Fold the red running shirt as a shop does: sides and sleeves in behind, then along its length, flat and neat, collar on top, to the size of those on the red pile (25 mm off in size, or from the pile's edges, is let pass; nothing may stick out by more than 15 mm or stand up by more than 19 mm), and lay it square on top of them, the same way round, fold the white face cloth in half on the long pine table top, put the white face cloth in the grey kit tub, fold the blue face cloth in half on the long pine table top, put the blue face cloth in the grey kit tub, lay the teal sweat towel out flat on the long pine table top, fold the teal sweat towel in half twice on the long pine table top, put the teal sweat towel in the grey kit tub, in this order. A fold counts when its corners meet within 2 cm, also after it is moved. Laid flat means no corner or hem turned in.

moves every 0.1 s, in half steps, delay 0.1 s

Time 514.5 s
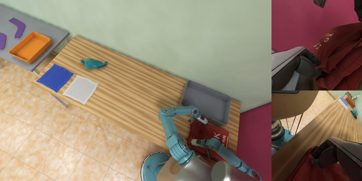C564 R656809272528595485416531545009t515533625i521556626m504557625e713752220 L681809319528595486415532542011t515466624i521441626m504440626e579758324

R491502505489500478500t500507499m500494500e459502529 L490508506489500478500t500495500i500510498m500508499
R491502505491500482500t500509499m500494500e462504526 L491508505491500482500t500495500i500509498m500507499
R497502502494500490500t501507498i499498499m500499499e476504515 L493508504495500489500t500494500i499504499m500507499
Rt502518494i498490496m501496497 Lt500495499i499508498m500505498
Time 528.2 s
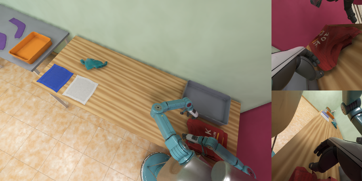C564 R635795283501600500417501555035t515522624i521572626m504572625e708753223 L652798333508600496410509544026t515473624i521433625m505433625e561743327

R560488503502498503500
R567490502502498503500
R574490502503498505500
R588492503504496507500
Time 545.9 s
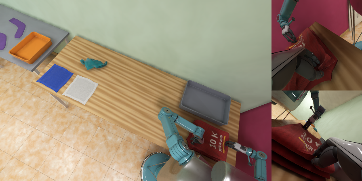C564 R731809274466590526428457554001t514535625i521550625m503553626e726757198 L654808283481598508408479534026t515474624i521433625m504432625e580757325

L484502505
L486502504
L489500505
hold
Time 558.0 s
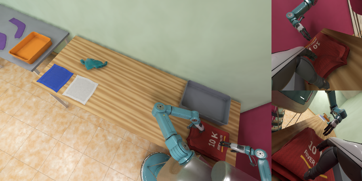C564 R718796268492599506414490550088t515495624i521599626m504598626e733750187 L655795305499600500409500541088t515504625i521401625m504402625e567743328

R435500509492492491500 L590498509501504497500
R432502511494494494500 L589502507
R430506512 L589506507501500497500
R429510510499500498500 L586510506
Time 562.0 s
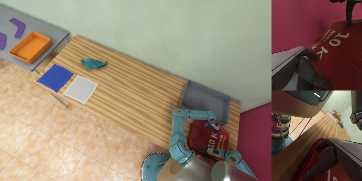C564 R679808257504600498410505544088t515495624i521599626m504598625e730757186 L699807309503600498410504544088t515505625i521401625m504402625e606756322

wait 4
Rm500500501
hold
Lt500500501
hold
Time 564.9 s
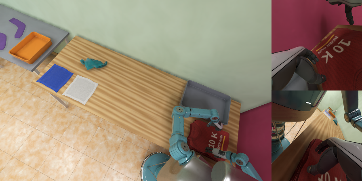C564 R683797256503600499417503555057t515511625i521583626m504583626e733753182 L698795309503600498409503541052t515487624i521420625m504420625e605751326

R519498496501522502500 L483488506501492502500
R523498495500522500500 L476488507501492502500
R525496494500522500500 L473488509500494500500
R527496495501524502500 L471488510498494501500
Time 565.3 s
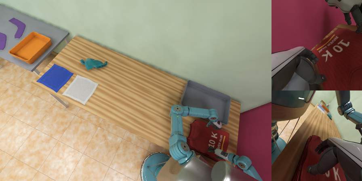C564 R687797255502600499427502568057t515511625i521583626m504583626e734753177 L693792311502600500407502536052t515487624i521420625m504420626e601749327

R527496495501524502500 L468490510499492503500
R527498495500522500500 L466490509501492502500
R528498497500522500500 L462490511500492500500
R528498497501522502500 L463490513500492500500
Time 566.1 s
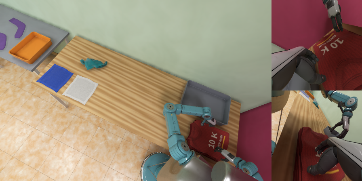C564 R698796253500600499454501589057t515511625i521583626m504583626e735752166 L679788315501600500403501526052t515487624i521420625m504420626e586746330

R522500498500524500500 L467494511500492500500
R522500498500524500500 L468496510500492500500
R521500499500524500500 L471496510500492500500
R521502499500524500500 L473496509499492503500
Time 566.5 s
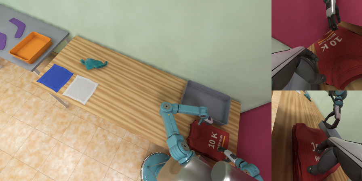C564 R703796253500600500470500595057t515511625i521583626m504583626e735752163 L672787317501600500402501520052t515487624i521420625m504420626e578744330

R521502499500524500500 L475496508499492503500
R522502498500524500500 L475498508500492500500
R522502498497524499500 L475498508500492500500
R522502501497524499500 L475498508500492500500
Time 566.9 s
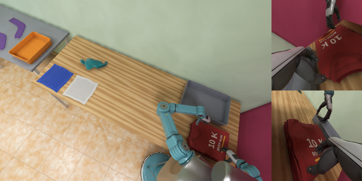C564 R708796253500600499487501599057t515511625i521583626m504583626e734752161 L667786319500600500401500514052t515487624i521420625m504420626e572742330

R520502502500524500500 L476498510500490500500
R519504500500524500500 L476498507500490500500
R518502499499524498500e501500497 L476498507500492500500
R519502500499524498500 L475498508500492500500
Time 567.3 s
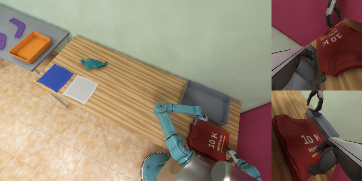C564 R711797253499600499503501600057t515511625i521583626m504583626e734753160 L662785321500600500400500508052t515487624i521420625m504420626e566740329

R517504501500524500500 L475498508500490500500
R514504501498524501500 L477498509500490500500
R513504499498524501500 L477498509500492500500
R513504499499524498500 L477498509500492500500
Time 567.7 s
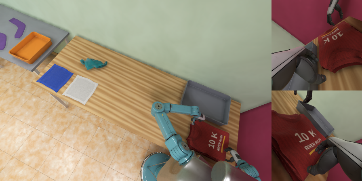C564 R715797253499600498521502598057t515511625i521583626m504583626e733754161 L657785323500600500400500501052t515487624i521420625m504420626e561737328

R511506498499524498500 L468498510500488500500
R507508500500526500500 L459498513500484500500
R504514500498520501500 L455498515498482501500
R504518500 L455498515498482501500
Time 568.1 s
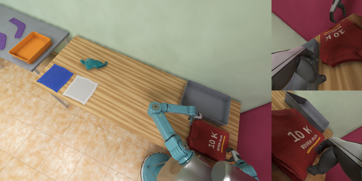C564 R717799253498600498540503592057t515511625i521583626m504583626e732757162 L649785325500600500400500491052t515487624i521420625m504420626e554733326

R503524498 L457498514500484500500
R503526498497498499500 L460498515500484500500
R502528499 L463498513500484500500
R502526499498500501500 L468500513500486500500
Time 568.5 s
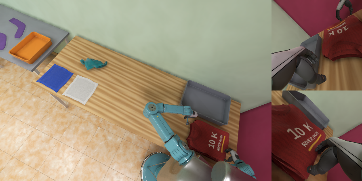C564 R718804252498600496541504591057t515511625i521583626m504583626e731759162 L640784328500600500402500479052t515487624i521420625m504420626e546727323

R500524500 L473500509500488500500
R500520500 L476500507501490502500
R500518500 L483500506501492502500
R500514500 L487500506500494500500
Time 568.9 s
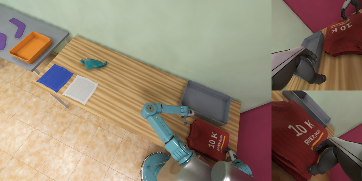C564 R718808252498600495541505591057t515511625i521583626m504583626e730760162 L635784330500600500404500471052t515487624i521420625m504420626e541722320

R500512500 L490500503
L493500504500498500500
R502510499i501500499 L498500501500498500500
Rm500502500
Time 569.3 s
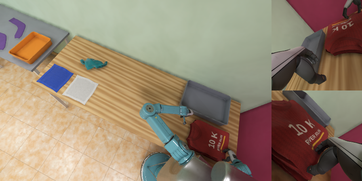C564 R718809252498600496541504591057t515510625i521583626m504582625e729761161 L633784331500600500405500468052t515487624i521420625m504420626e539720318

hold
R499508498 L501500502
Rt499501499m500503501
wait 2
Rt500501500i500501501m500503501
hold
Rm500504502
hold
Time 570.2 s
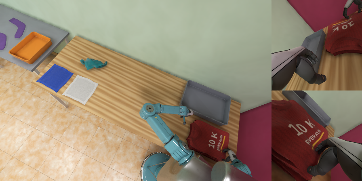C564 R718810253498600496541504591057t515510624i521583625m504582625e729761162 L633784331500600500405500468052t515487624i521420625m504420626e539720318

R501506497
R501504497t500501501m500504501
R499496498
R500488500
R501478502t501500500
R502470503500500500500e510484505
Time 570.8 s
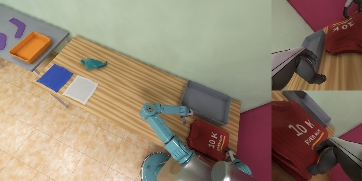C564 R718808252498600496541505591058t515511625i521583626m504585626e730761162 L633784331500600500405500468052t515487624i521420625m504420626e539720318

R504466507502500499500t500499500m500498499e511482507
R506466510m500497499
R507472515502500499500
R510482520503500498500
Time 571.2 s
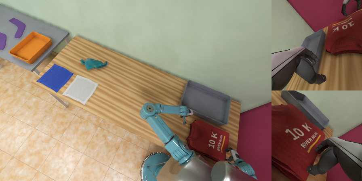C564 R719802254498600496541504591058t515511625i521583626m504584625e732758163 L633784331500600500405500468052t515487624i521420625m504420626e539720318

R516492535
R526498554504500500500
R533498574504500500500
R537498585503500498500
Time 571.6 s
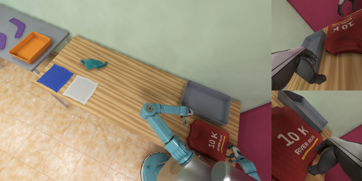C564 R722799261499600499541502591058t515511625i521583626m504583625e732758169 L633784331500600500405500468052t515487624i521420625m504420626e539720318

R539498587503500498500
R537500580503500498500
R531500566505500497500
R523500549
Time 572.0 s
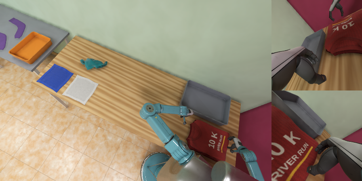C564 R729799277500600500541500591058t515511625i521583626m504583625e730757184 L633784331500600500405500468052t515487624i521420625m504420626e539720318

R514504531505500497500
R508510516
R506520506503500498500e499504498
R505528504505500497500e497508495
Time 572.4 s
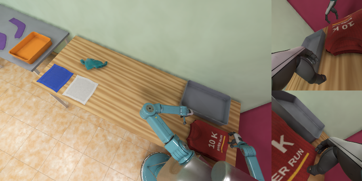C564 R734800286501600503541497591058t515511625i521583626m504583625e729757190 L633784331500600500405500468052t515487624i521420625m504420626e539720318

R504532502
R501534502504500500500
R500530500
R502524499502500499500
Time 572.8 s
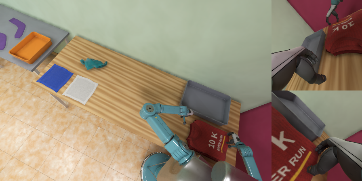C564 R734806287503600506541493591058t515511625i521583626m504583625e728760189 L633784331500600500405500468052t515487624i521420625m504420626e539720318

R502518499502500499500i500499500
R500512500
R500510500
hold
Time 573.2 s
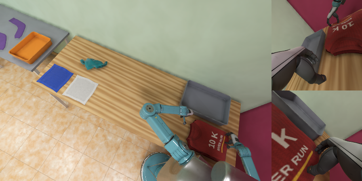C564 R735809287503600508541492591058t515510625i521583626m504583625e727761188 L633784331500600500405500468052t515487624i521420625m504420626e539720318

Ri500500499
Rt501501499
R502506499
R502502499
R502492499t501502500
R500480500498500501500
R500466500497500502500t501502501i500500501 L500500500
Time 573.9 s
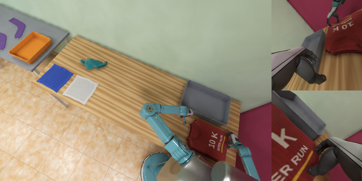C564 R735809287503600507541492591057t515510624i521583625m504583625e727761188 L633784331500600500405500468052t515487624i521420625m504420626e539720318

R501456497496500500500t500500501
R502458496496500500500
R501464497495500503500
R502472492495496503500
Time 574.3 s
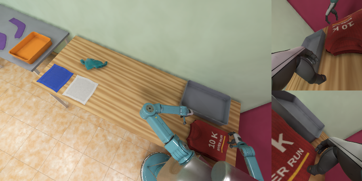C564 R735801287502600504541495591057t515511625i521583626m504583625e729757189 L633784331500600500405500468052t515487624i521420625m504420626e539720318

R502476485498488501500
R505482474498484501500
R508484463498482501500
R512484451498482501500
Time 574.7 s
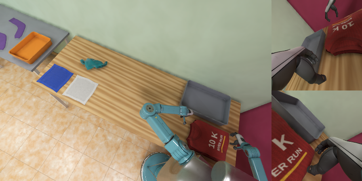C564 R735796284501600502536497593057t515511625i521583626m504583625e731754187 L633784331500600500405500468052t515487624i521420625m504420626e539720318

R515486440498482501500e519480439
R516490430498482501500e519478430
R516492422498482501500
R515494425498484501500
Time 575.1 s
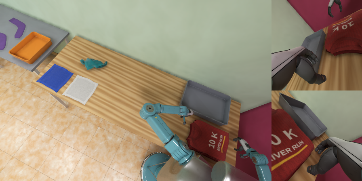C564 R738793273500600501524499597057t515511625i521583626m504583625e735751175 L633784331500600500405500468052t515487624i521420625m504420626e539720318

R513496433498486501500
R509500450498490501500
R509500469498494501500
R504500484
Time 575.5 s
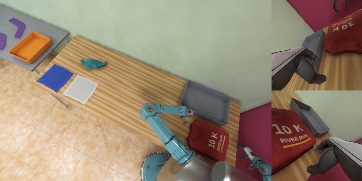C564 R741792257500600501512499599057t515511625i521583626m504583625e736748161 L633784331500600500405500468052t515487624i521420625m504420626e539720318

hold
hold
hold
B499501500
B498504501
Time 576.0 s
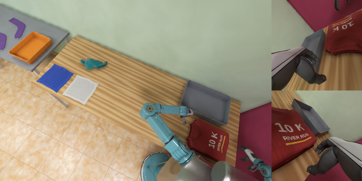C564 R741792255500600500511500599057t515511625i521583626m504583625e736747159 L633784331500600500405500468052t515487624i521420625m504420626e539720318

R500500500 B497508502
B495511503
B493515503
B491519504
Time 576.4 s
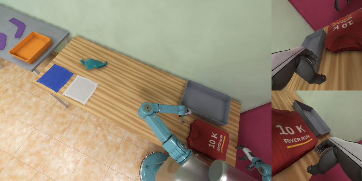C564 R737792258500600500510500599057t515511625i521583626m504583625e733747161 L628784333500600500406500467052t515487624i521420625m504420626e536720319

B490522505
B488525506
B486529506
B485532507
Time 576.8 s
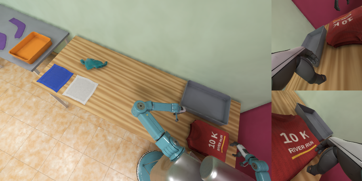C564 R728792263500600500509500600057t515511625i521583626m504583625e725747167 L618784337500600500406500466052t515487624i521420625m504420626e524720322

B484535508
B482539508
B480542509
B479544510
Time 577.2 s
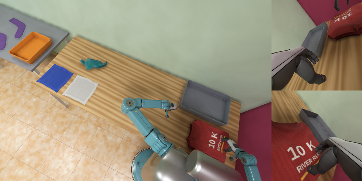C564 R711792272500600500507500600057t515511625i521583626m504583625e710747176 L599784343500600500407500464052t515487624i521420625m504420626e506720327

B478547511
B476550511
B475552511
B474554512
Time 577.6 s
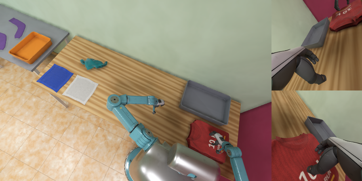C564 R685792285500600500503500600057t515511625i521583626m504583625e690747188 L570784352500600500408500460052t515487624i521420625m504420626e481720332

B473556513
B472558513
B471560513
B471562514
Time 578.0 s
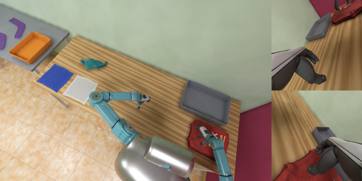C564 R656792298500600500499500600057t515511625i521583626m504583625e665747201 L539784361500600500410500457052t515487624i521420625m504420626e451720337

B470564514
B469565514
B468566514
B468566515
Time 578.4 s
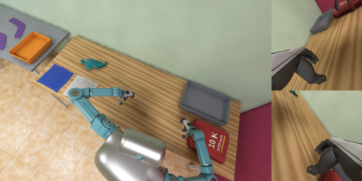C564 R623792311500600500495500600057t515511625i521583626m504583625e636747214 L503784369500600500412500453052t515487624i521420625m504420626e417720341

B468567515
B468567515
B467568515
B467568515
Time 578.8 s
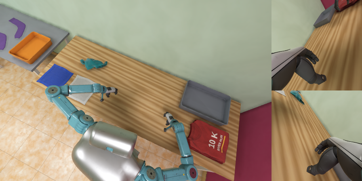C564 R587792324500600500490500600057t515511625i521583626m504583625e606747227 L465784376500600500414500449052t515487624i521420625m504420626e381720344

B468568515
B468567515
B468567515
B468567515
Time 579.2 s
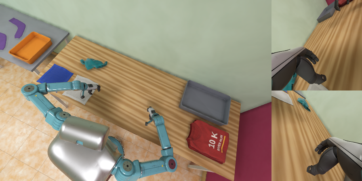C564 R556792334500600500486500599057t515511625i521583626m504583625e574747239 L432784381500600500416500446052t515487624i521420625m504420626e344720345

B468566515
B469564515
B470562514
B471561513
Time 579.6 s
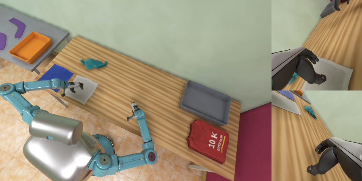C564 R520792343500600500482500598057t515511625i521583626m504583625e543747249 L394784384500600500419500442052t515487624i521420625m504420626e308720345

B471560513
B472558513
B473556513
B475554512
